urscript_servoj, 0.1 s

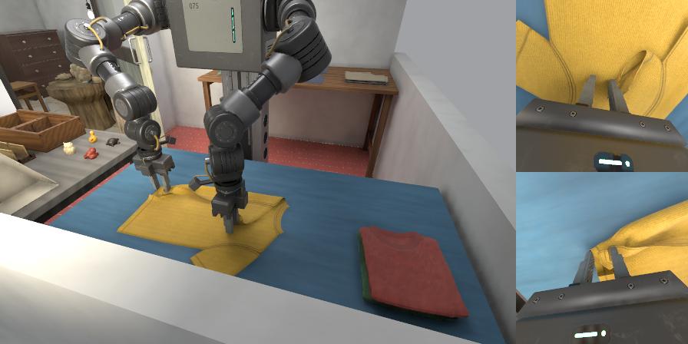R joints 83 0 -122 77 -58 4 -13, 492 -47 21, -8 0 -100, -5 100 0, 30. L joints 83 21 -122 72 -55 4 56, 575 244 20, 0 0 -100, -100 -5 0, 24. Torso joints 773. Base. Camera 1040 496 527, -79 -29 -54, -34 94 -1
servoj([1.4413, -0.0081, -2.1359, 1.3401, -1.0093, 0.0713, -0.2349]) # right
rq_move(184) # right
servoj([1.4414, 0.3703, -2.1217, 1.2539, -0.9637, 0.0633, 0.9834]) # left
rq_move(199) # left
set_torso([0.773])
set_base([0.000, 0.000, 0.0000])

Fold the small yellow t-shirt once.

servoj([1.4474, -0.0080, -2.1437, 1.3526, -0.9916, 0.0024, -0.2221]) # right
servoj([1.4462, 0.3401, -2.1420, 1.1805, -0.9546, 0.1118, 0.9557]) # left
